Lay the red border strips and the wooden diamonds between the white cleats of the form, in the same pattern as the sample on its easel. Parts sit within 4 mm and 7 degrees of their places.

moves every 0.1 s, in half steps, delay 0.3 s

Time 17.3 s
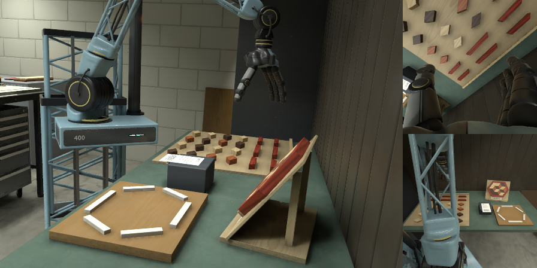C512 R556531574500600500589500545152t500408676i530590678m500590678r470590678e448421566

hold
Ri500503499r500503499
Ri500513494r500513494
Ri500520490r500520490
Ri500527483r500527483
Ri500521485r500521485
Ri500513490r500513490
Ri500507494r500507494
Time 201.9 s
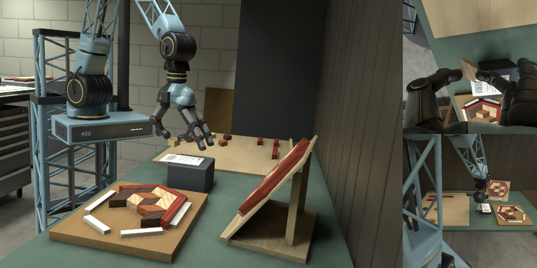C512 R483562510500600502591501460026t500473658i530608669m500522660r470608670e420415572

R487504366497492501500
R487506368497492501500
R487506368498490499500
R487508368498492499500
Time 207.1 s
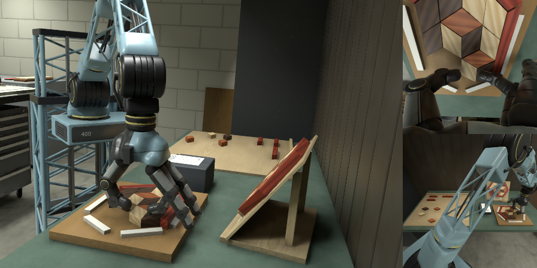C512 R473578421501600501597499477034t500470658i530615665m500527660r470615665e439448514

R511470624502508501500i500505496r500505495
R511480629502510501500i500502498r500503497
R511486629502512501500i500505496r500503498
R512488631502512501500i500503497
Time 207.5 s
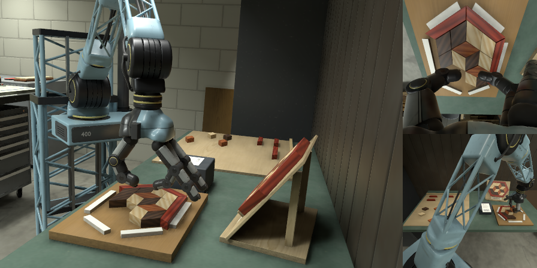C512 R474569439501600499597499474033t500470658i530621660m500527660r470621660e437434532

R512490631502512501500
R512492631502512501500
R511494633502512501500
R510496630502512501500
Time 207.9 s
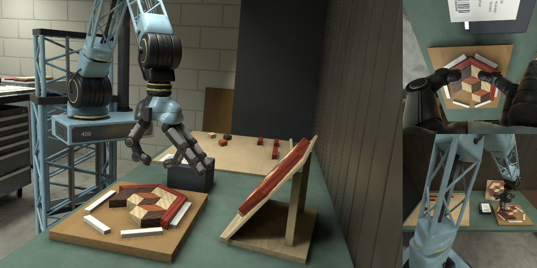C512 R477566463501600499594499467033t500470658i530624658m500527660r470625657e434426546

R510498630502512501500
R512498631502512501500
R512498631502512501500
R510500630502512501500
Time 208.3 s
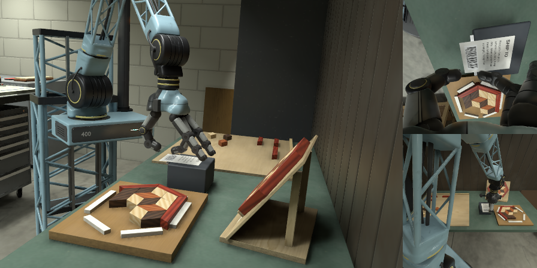C512 R480564494500600499590499457033t500470658i530625657m500527660r470625657e426418566

R510500630502512501500
R511500629503512499500
R510500630503512499500
R510502630502512501500
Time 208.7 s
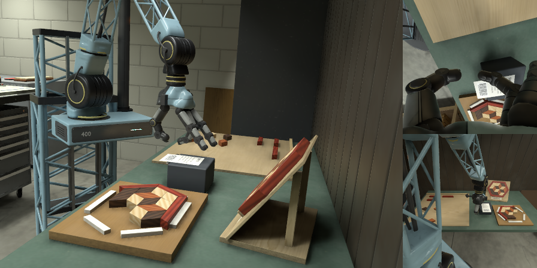C512 R483564519500600499586499450033t500470658i530625657m500527660r470625657e420415575

R510502630502512501500
R512504629503512499500
R511504629504510500500
R512506629504510500500
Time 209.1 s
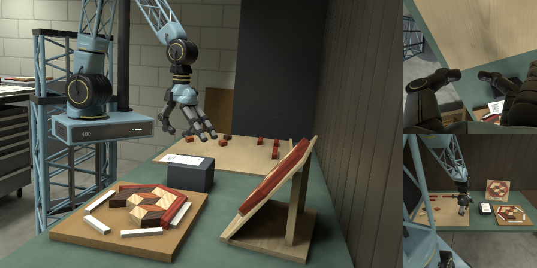C512 R486565550500600499581499441033t500470658i530625657m500527660r470625657e411412585

R512508631502512501500
R512510631502512501500
R510512630503510499500
R511516624503508499500
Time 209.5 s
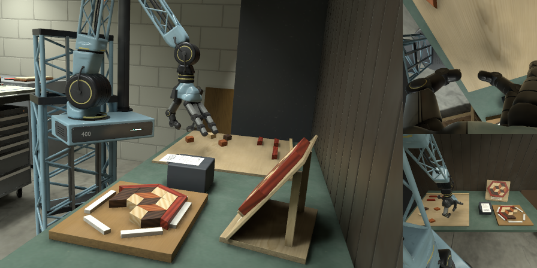C512 R488565574500600499576500435033t500470658i530625657m500527660r470625657e410412588

R509520612503506499500
R510524593
R507528570
R506528540e538508518
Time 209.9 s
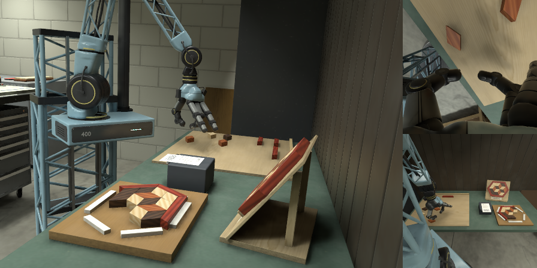C512 R490568601500600499571499430033t500470658i530625657m500527660r470625657e414412592

R503526517e529506514
R501516503e515504505
hold
hold
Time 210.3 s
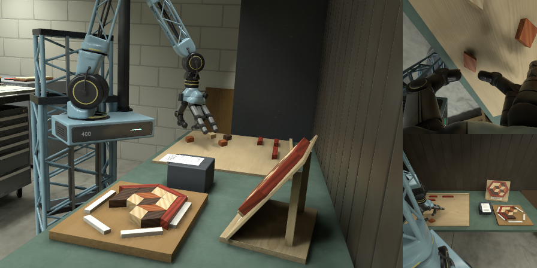C512 R492574616500600499570500429033t500470658i530625657m500527660r470625657e424414597

hold
R500500500
hold
hold
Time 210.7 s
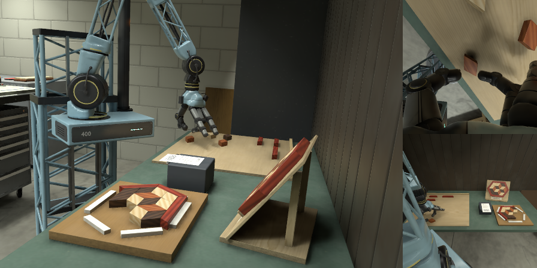C512 R492576616500600500570500429033t500470658i530625657m500527660r470625657e424414597

R500512500
R501524498500498500500
R503528499
R503522499502498501500
R498518499
R500514500
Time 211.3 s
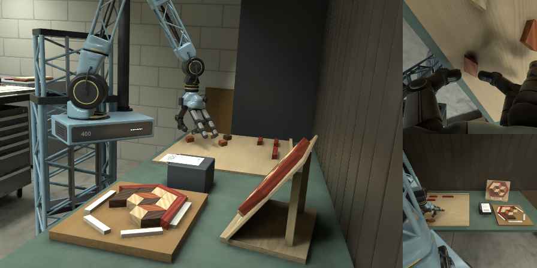C512 R492578616500600500570500429033t500470658i530625657m500527660r470625657e427415597

R500508500
hold
hold
Rt500502500m500498500
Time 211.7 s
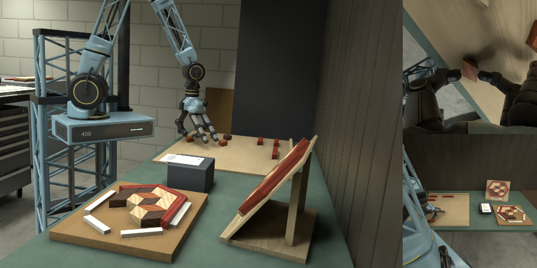C512 R493582616499600501571501430033t500470658i530625657m500527660r470625657e431417597

Rt500505500m500495500
Rm500495500
Rt500504500m500495500
Rt500499499m500498499
Rt500501499i500495504m500496498r500497502
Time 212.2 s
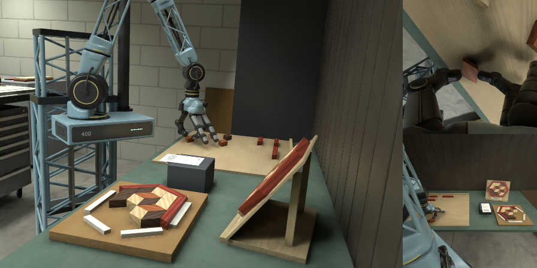C512 R493583616499600501571501430027t500473658i530625657m500524660r470625657e432417598

Ri500493506r500494505
Rt500502499i500492506r500493506
Ri500492506r500492506
Ri500492506r500493505
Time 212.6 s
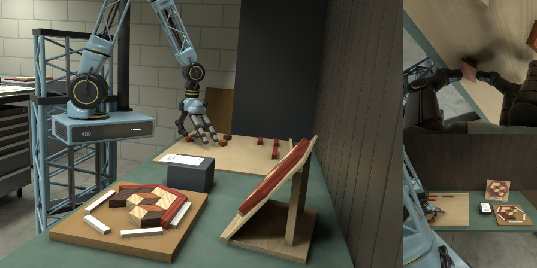C512 R493583616499600501571501430026t500473658i530622659m500522660r470622659e432417598

Rr500495504
R500496500i500495504r500494504
R498482499r500496503
R498464495r500499501
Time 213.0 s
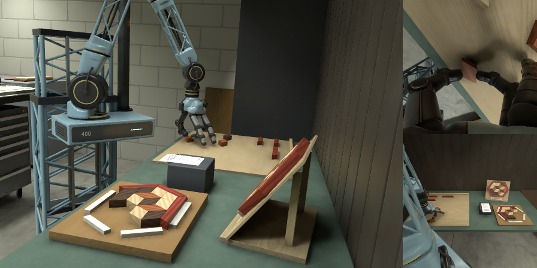C512 R493583616499600501571501430026t500473658i530612666m500522660r470613666e432417598

R495444469499504497500t500503499r500499500
R489436438500508500500i500501499r500501499
R484444406500514500500
R483458386500520500500i500500499m500496499r500499501
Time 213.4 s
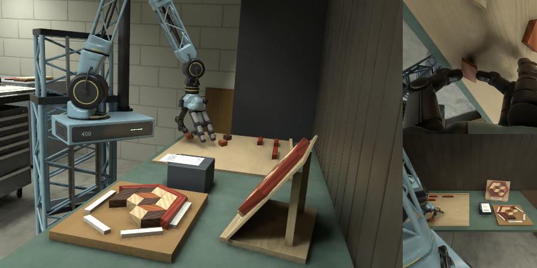C512 R492578615500600500571501430026t500473658i530609669m500522660r470610668e428415597

R482470377499528502500i500499501
R480478374499532502500
R480484372497534501500r500500499
R480486372497536501500
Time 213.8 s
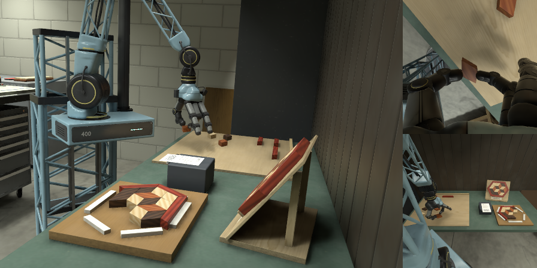C512 R489567595501600501562500422026t500473658i530609669m500523660r470610669e412412592

R480490372497536501500i500501499r500499500
R480494372497534501500
R480496372497534501500
R481496370497534501500i500499500
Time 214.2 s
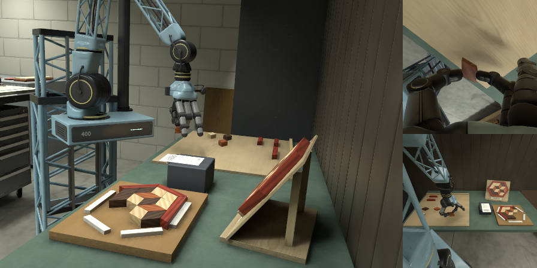C512 R484563568501600501540501408026t500473658i530608670m500523660r470608669e405411588

R481498370497534501500
R481498370497536501500
R480500372497536501500
R481502370497534501500
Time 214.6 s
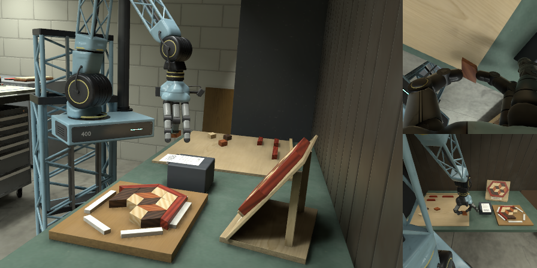C512 R479562542501600501517501401026t500473658i530608669m500523660r470607669e407411584

R481502370497534501500
R481502370497536501500e553516458
R480502372498536499500
R480504372498534499500
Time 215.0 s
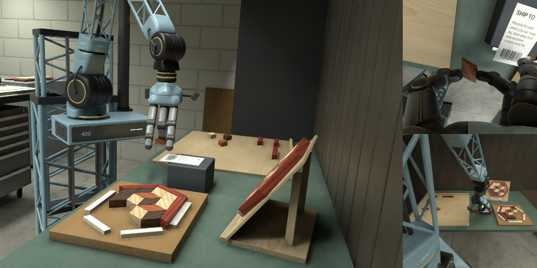C512 R474562511501600501488501401026t500473658i530608669m500523660r470607670e417414574

R481504370497534501500
R480506372497534501500
R482506373497534501500
R480508372497534501500
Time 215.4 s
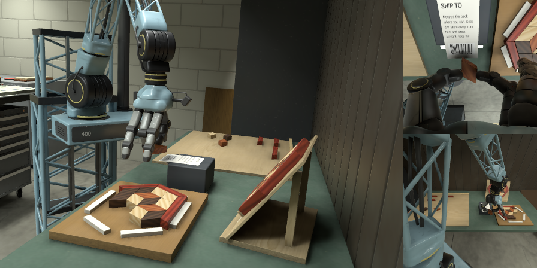C512 R469562484501600501463501407026t500473658i530608669m500523660r470607670e428419563

R480510372498532499500
R481514374498528499500
R481516381498522499500
R484520393498518499500
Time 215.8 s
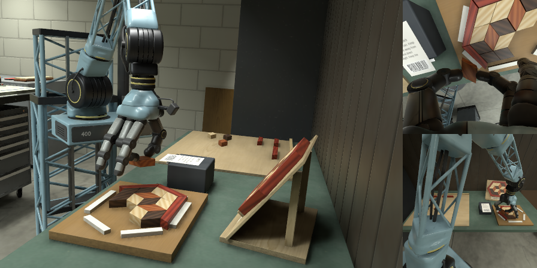C512 R466564461500600501444501417026t500473658i530608669m500523660r470607670e436425552

R487526414
R491530434496504500500
R495530464
R499526488498500499500
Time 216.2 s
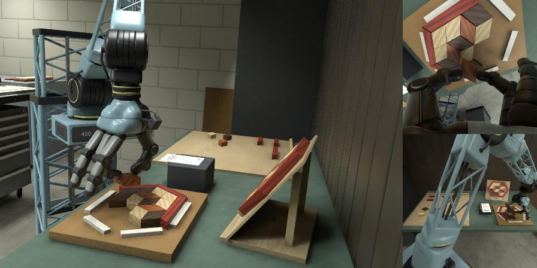C512 R461568435501600501431501427026t500473658i530608669m500523660r470607670e443438531

R500516500
hold
hold
hold
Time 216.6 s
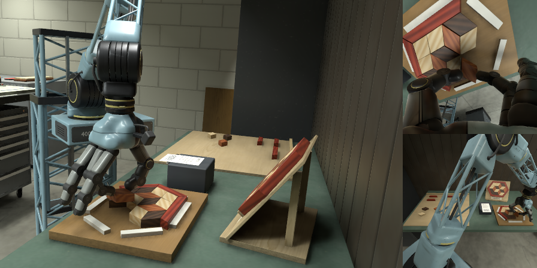C512 R460573430501600500431501428026t500473658i530608669m500523660r470607670e445441527

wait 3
R500500500
R502504501
R501506503
R501506503
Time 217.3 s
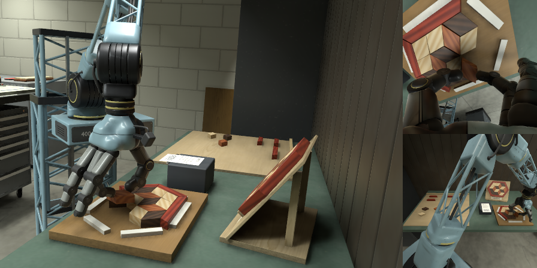C512 R460574430501600500431500428026t500473658i530608669m500523660r470607670e445441527

R501506503
R500508500
R500510500
R502510501
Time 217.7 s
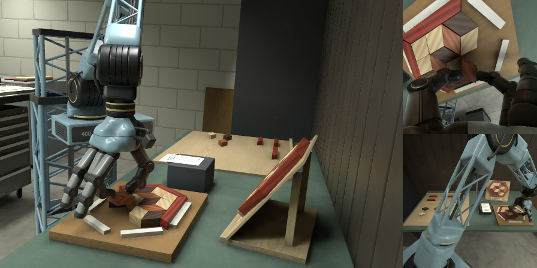C512 R460575430501600500431500428026t500473658i530608669m500523660r470607670e445442526

R503510504
R503510504
R501510503
R502508501
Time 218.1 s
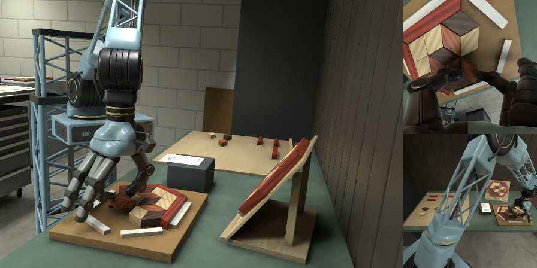C512 R461577431501600500431500428026t500473658i530608669m500523660r470607670e446442526

R500506500
R500502500
hold
hold
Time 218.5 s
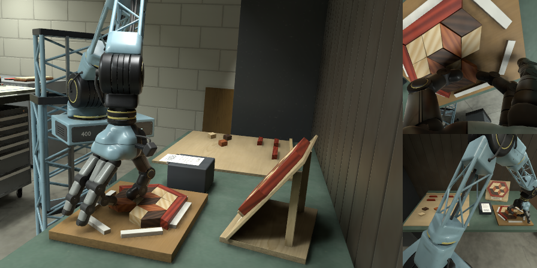C512 R461579431501600500431500428026t500473658i530608669m500523660r470607670e446443525

Rt500502499m500497499
Rt500501500m500499500
Rt500499500m500501500
hold
Rt500498500m500501500
Rt500498500m500502500
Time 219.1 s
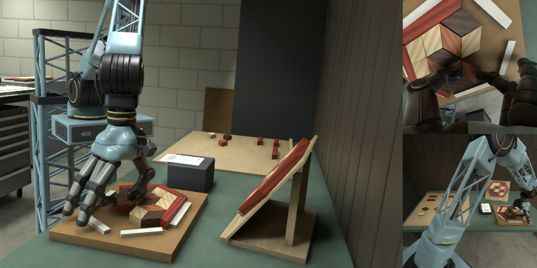C512 R461579431501600500431500428026t500473658i530608669m500523661r470607670e446443525

Rt500496500m500504500
hold
Rt500499500i500507496r500507495
Ri500511492r500512492
Ri500512491r500512492
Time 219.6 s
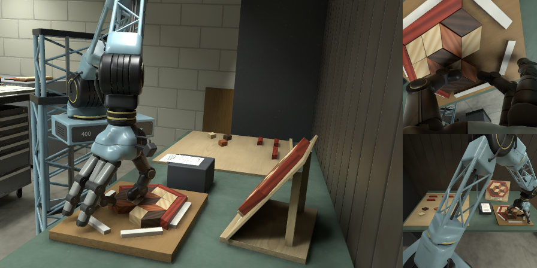C512 R461579431501600500431500428032t500471658i530608669m500526661r470607670e446443525

Ri500509493r500509493
Ri500506495r500506495
Ri500503497
Ri500502498
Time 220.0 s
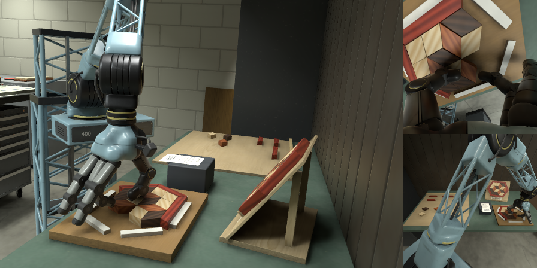C512 R461579431501600500431500428034t500470658i530619661m500527661r470619661e446443525

R499498502m500500499r500501499
R501482507r500501499
R507466519t500501500
R518458552500502500500
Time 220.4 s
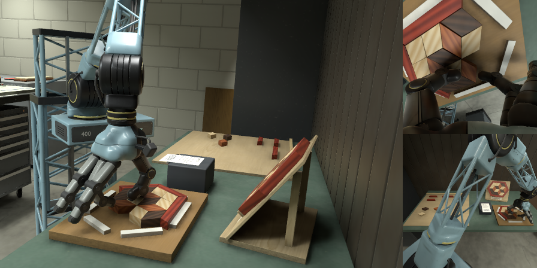C512 R461579431501600500431500428034t500470658i530624657m500527661r470624658e446443525

R528460586
R537464610500504500500
R541472621500506500500
R543482626502506501500
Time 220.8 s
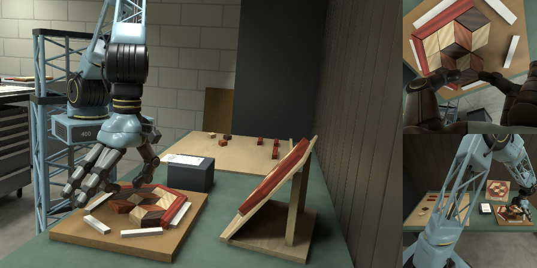C512 R464573438501600500430500428033t500471658i530624657m500527660r470624657e445439531

R544486629502506501500
R542488628502508501500
R542490628502508501500
R545494627502508501500
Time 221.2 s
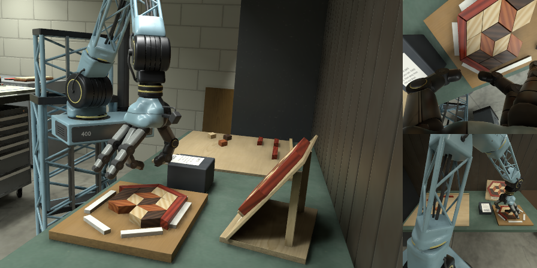C512 R473567464501600499428500431033t500471658i530624657m500527660r470625657e442428549

R544494629502508501500
R542496628502508501500
R542496628502506501500
R545498627502506501500e481488555
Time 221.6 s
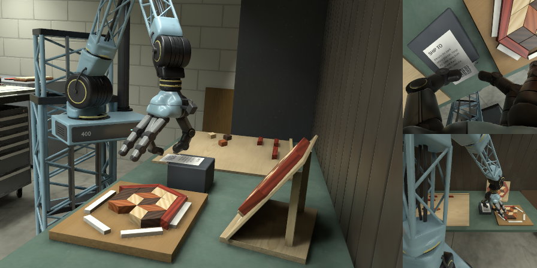C512 R482565490501600499423500436033t500471658i530624657m500527660r470625657e438421566

R545498627502508501500e481490551
R544498629503508499500e482490543
R543498626503508499500
R543500626502506501500
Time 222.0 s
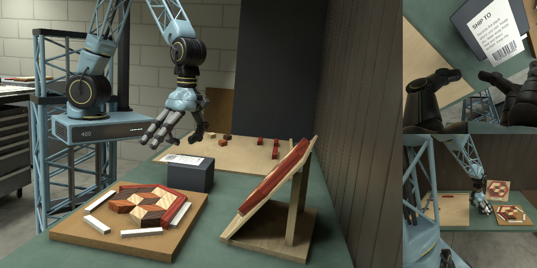C512 R493565521500600499419499441033t500471658i530624657m500527660r470624657e432417581

R544500629502506501500
R542500628503508499500
R540502627503508499500
R542502628503508499500
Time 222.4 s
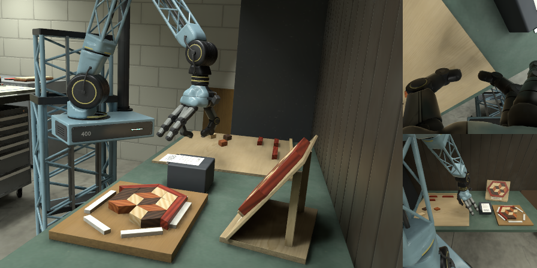C512 R502564544500600499417499445033t500471658i530624657m500527660r470625657e429416587

R544502629502508501500
R545502627503506499500
R545504627503506499500
R543506626501508498500
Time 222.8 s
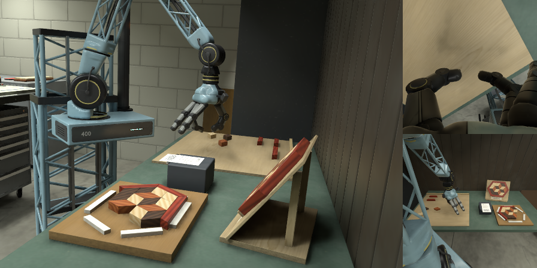C512 R511565571500600499413500450033t500471658i530624657m500527660r470625657e430416594

R542508628501508498500
R542510628503506499500
R544512624503506499500e535524558
R542516619
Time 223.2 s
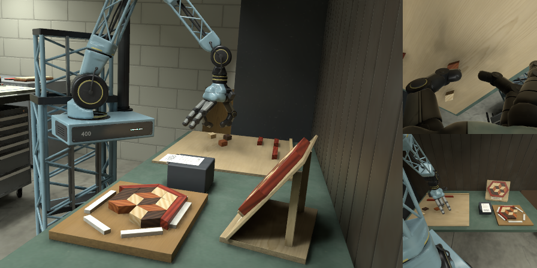C512 R522566601500600499410500456033t500471658i530624657m500527660r470625657e436419606

R538520613502504501500
R530524591
R522526570
R513528539
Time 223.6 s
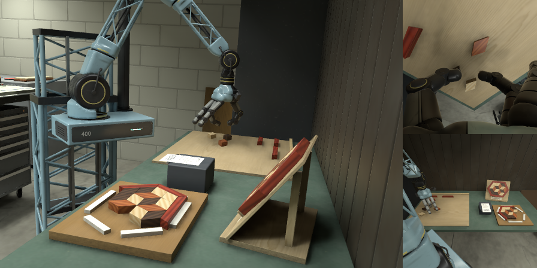C512 R530569624500600499409499459033t500471658i530624657m500527660r470625657e442423615

R506526516
R501516503501500498500
R500504500
hold
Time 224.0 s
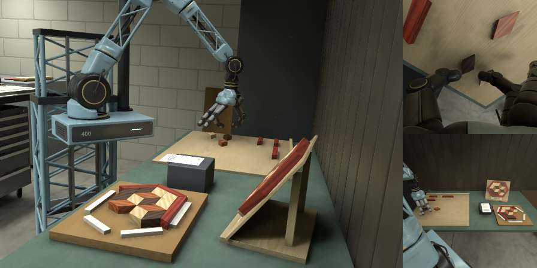C512 R535575636499600500408499460033t500471658i530624657m500527660r470625657e449429624

hold
hold
hold
R500512500
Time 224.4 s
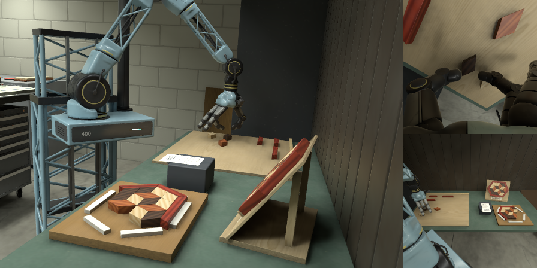C512 R535576636500600500408500460033t500471658i530624657m500527660r470625657e449429624

R502524501
R504530502501498498500
R504524502
R500518500
R500514500
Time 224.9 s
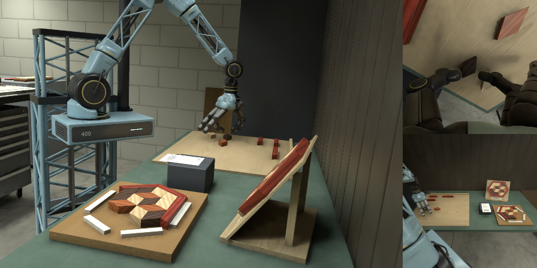C512 R535579637500600500408500460033t500471658i530624657m500527660r470625657e451430625

hold
hold
Rt500501500m500499500
Rt500505500m500495500
